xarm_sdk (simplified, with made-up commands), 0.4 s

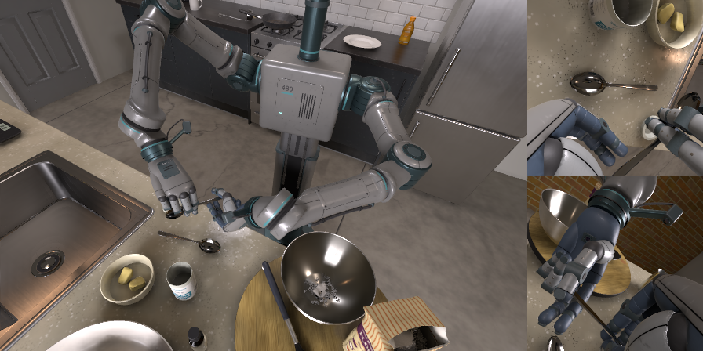R 570 -149 151, 8 11 -99, 58 80 14, 0, tips 16 46 120, 23 59 122, 6 52 123, -8 30 73, -16 29 64. L 521 -107 146, -55 -83 -7, -25 8 97, 28, tips 15 -26 121, 24 -69 123, 6 -69 123, -8 -30 74, -18 -31 67. Camera 876 110 647, -68 -19 -71, -31 95 4
right.set_servo_cartesian([569.6, -149.1, 150.5, 172.2, 0.1, 144.2])
right.set_gripper_position(0)
right.move_thumb(16.1, 46.4, 120.2)
right.move_index(22.8, 58.6, 121.8)
right.move_middle(6.0, 52.2, 122.7)
right.move_ring(-7.9, 29.7, 72.9)
right.move_little(-15.9, 29.2, 63.5)
left.set_servo_cartesian([520.6, -107.1, 146.1, 94.3, -14.4, -34.6])
left.set_gripper_position(258)
left.move_thumb(15.4, -25.9, 121.5)
left.move_index(24.1, -69.2, 123.0)
left.move_middle(6.5, -69.2, 122.7)
left.move_ring(-8.2, -29.6, 74.4)
left.move_little(-18.1, -31.5, 67.4)

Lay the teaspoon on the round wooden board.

right.set_servo_cartesian([569.6, -149.1, 150.6, 172.2, 0.1, 144.3])
right.set_gripper_position(3)
right.move_thumb(16.3, 52.6, 117.5)
right.move_index(22.5, 57.9, 121.5)
right.move_middle(5.5, 48.2, 120.0)
right.move_ring(-8.1, 29.7, 71.9)
right.move_little(-15.1, 29.3, 63.9)
left.set_servo_cartesian([534.3, -77.1, 149.6, 94.3, -14.4, -34.6])
left.set_gripper_position(256)
left.move_thumb(15.4, -26.2, 121.5)
left.move_index(24.1, -69.3, 123.0)
left.move_middle(6.4, -69.0, 122.7)
left.move_ring(-8.3, -31.3, 77.1)
left.move_little(-17.8, -32.2, 69.5)
